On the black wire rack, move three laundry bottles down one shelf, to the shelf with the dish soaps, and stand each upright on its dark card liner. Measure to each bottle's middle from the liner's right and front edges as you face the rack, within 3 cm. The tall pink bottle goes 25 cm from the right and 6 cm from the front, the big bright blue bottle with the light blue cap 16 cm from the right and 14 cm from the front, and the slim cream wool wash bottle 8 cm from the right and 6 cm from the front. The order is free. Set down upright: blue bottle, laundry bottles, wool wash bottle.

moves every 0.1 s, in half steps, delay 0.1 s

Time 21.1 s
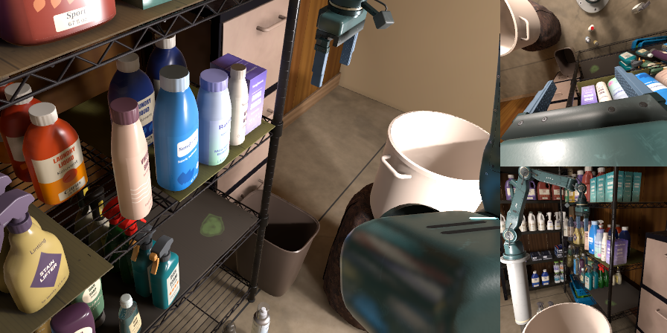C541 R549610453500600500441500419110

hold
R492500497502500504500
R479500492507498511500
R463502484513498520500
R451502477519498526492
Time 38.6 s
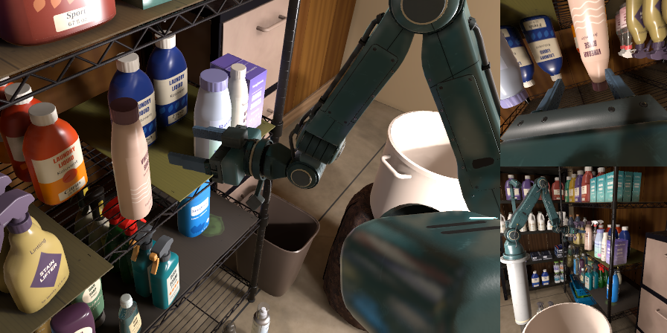C541 R477622407408516536463500407077

R475432475498494499500
R485458486
R493482493501496498500
hold
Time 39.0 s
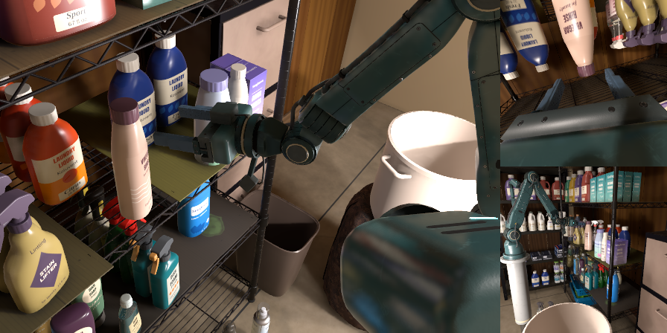C541 R474612403407518533466500406077

hold
hold
R480500506501500503500
R456500515
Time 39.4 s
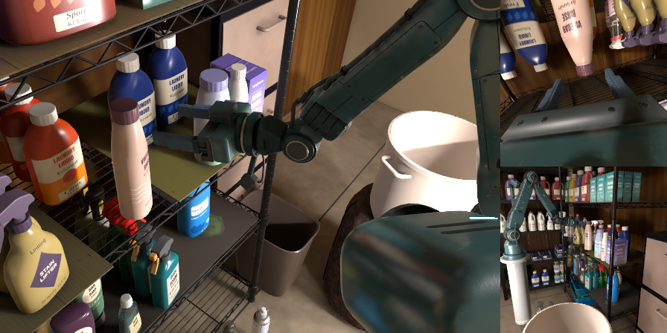C541 R473612404407517533467500406077

R425502522501500506500
R408502527503500507500
R410502527503500507500
R424500524501500506500
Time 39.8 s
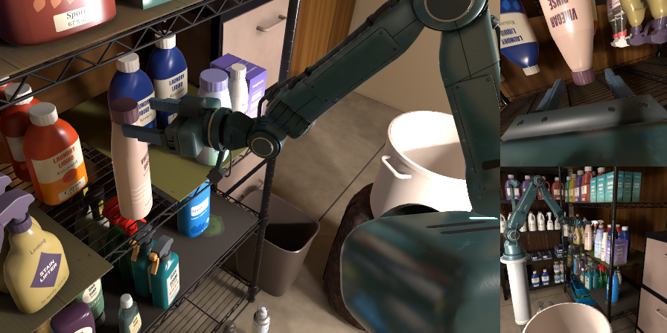C541 R457612408407513533467500406077

R442500518500500504500
R457500513501500503500
R477500507
hold
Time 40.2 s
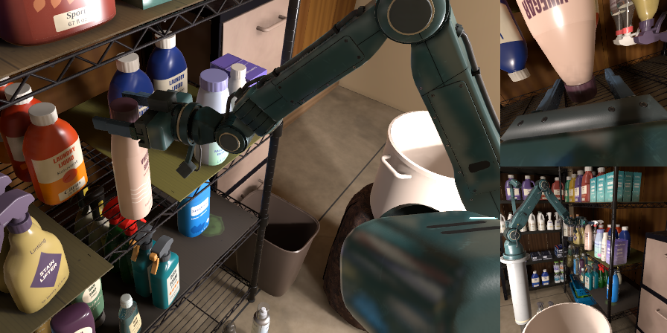C541 R447612411406511533467500406077

hold
R500500500500500500460
R500500500500500500460
R500500500500500500460
hold
R500500500500500500460
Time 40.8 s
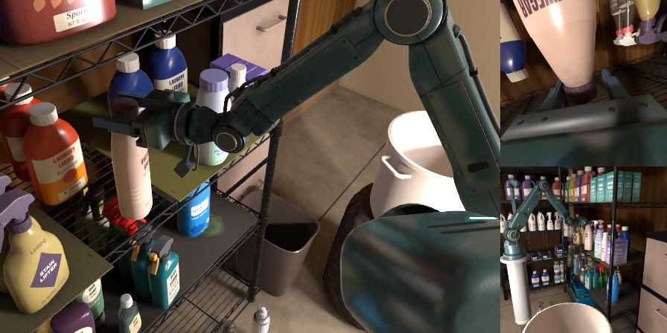C541 R447612411406511533467500406045

R500500500500500500460
R500498500500500500490
R500492500500498500490
R500482500500498500490
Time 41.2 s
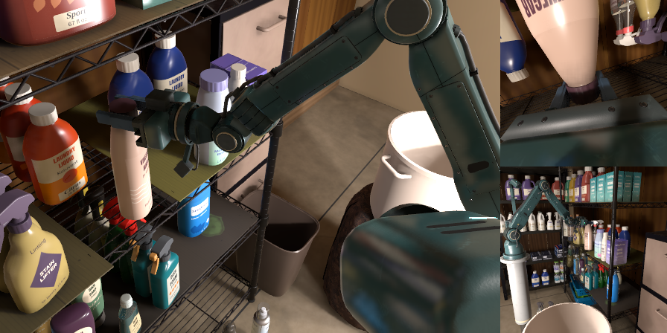C541 R447612411406511533467500406044

R500472500
R500466500501500503500
R500474500
hold
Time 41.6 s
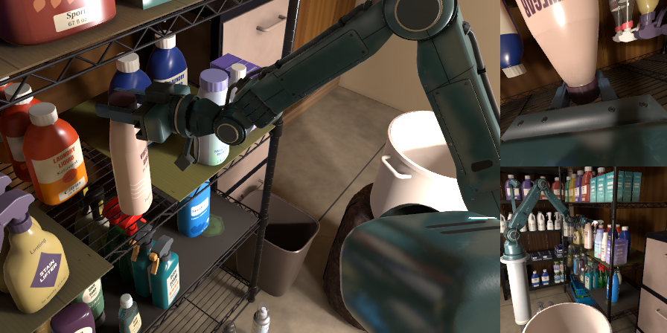C541 R447608411406511533467500406044

hold
hold
hold
hold
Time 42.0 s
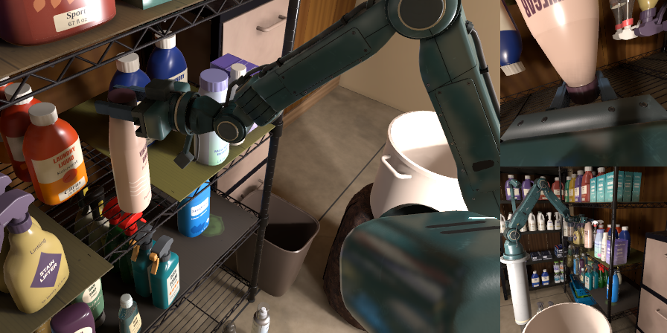C541 R447607411406510533467500406044

R520494491
R542492481
R571488469
R590490464499500497500
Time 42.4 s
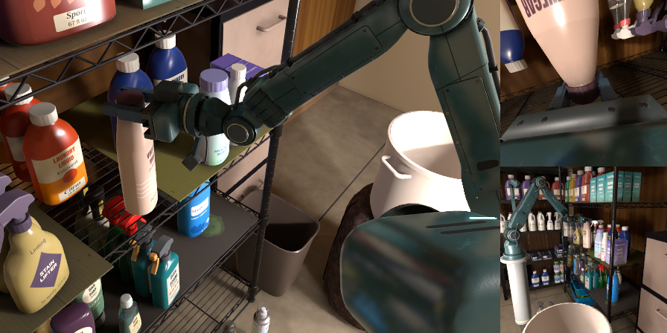C541 R455606408406510533467500405044

R600496463
R597510469499500497500
R581534480
R563558497500502500500
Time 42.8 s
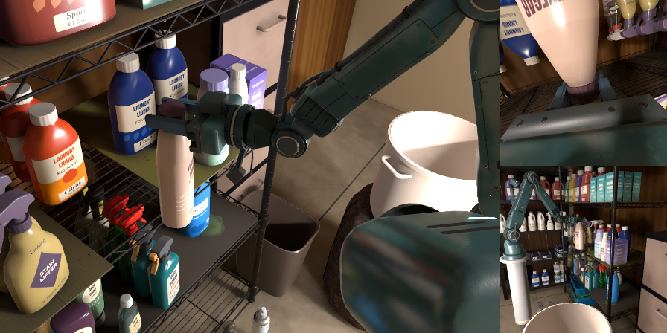C541 R473608402406512532467500405044

R545582514502506501500
R535600524502508501500
R526608530502510501500
R525610536500510500500
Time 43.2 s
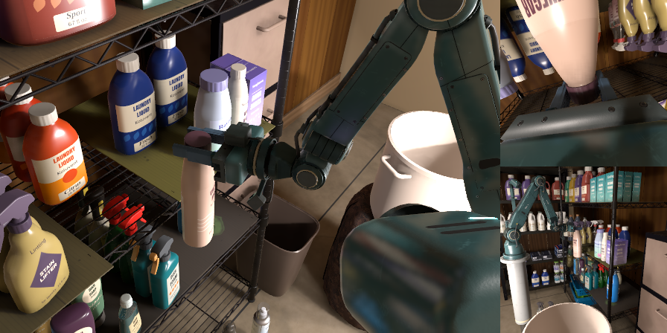C541 R481627405408511537463500407044

R523608538500510500500
R525606539500510500500
R525606536500510500500
R526608537500510500500
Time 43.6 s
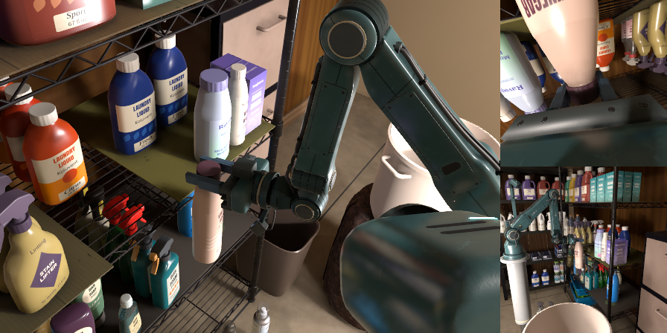C541 R485648413410511543457500410044

R526608537500510500500
R526606537500510500500
R523606538500510500500
R521604539500510500500
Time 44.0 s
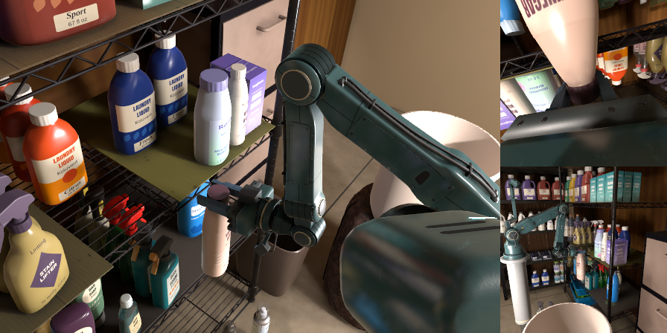C541 R490670420413510549451500413044

R512600545498510499500
R501594552498510499500
R479580565500510500500
R460568576500510500500
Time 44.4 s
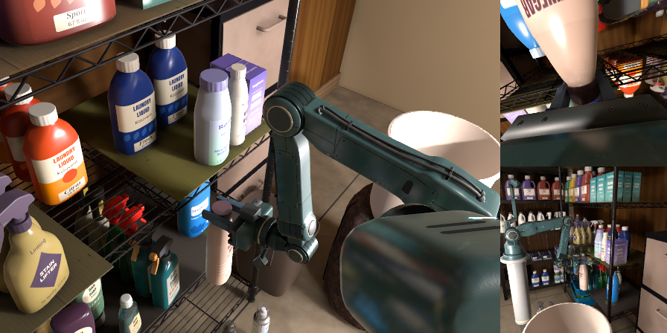C541 R491689430417510554445500416044

R444552583500508500500
R438542584499506497500
R437530579499506497500
R443522568
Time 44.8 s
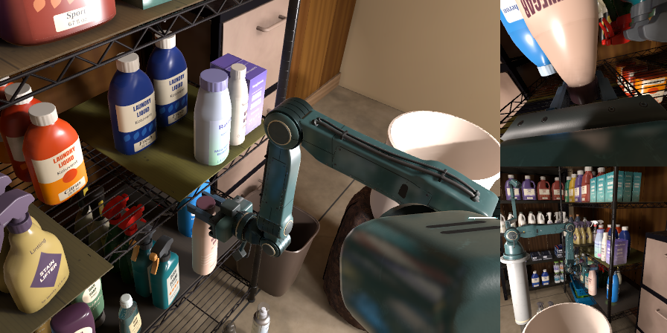C541 R479699447420510558441500419044

R459516547500504500500
R477516526
R491518511
R496518502
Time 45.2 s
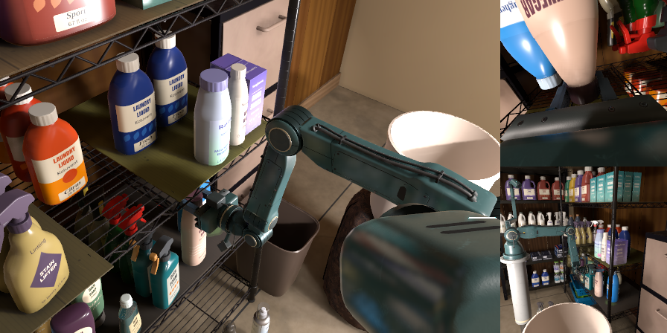C541 R473703454420510560440500420044

R500512500
hold
hold
R502514497500500500528
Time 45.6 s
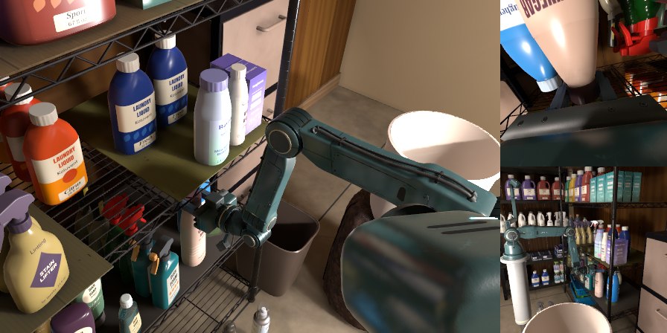C541 R473703454420510560440500420044

hold
hold
R501504498500500500500
R505500496
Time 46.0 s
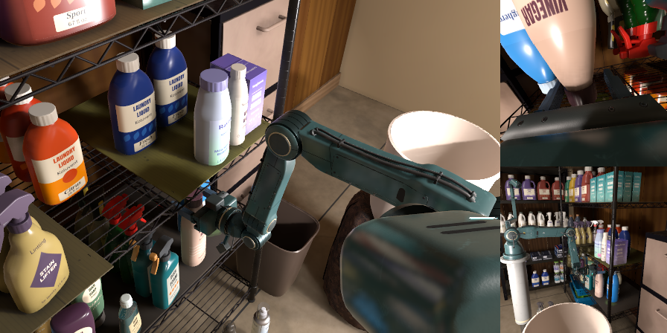C541 R473704454420510560440500420072

R520492487
R540484473
R565470460499502497500
R581460454498502496500
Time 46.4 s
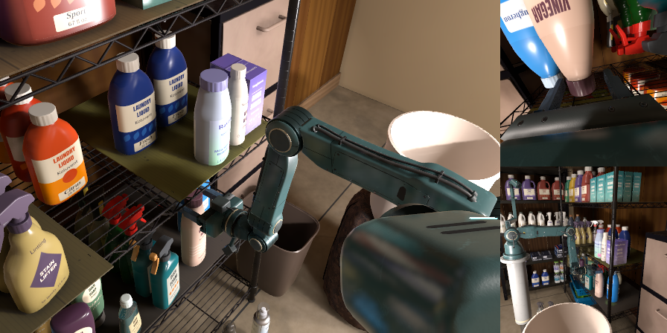C541 R480702449421511560440500420072

R591454455498504496500
R594448459498504496500
R590438469498506496500
R582426478497508498496
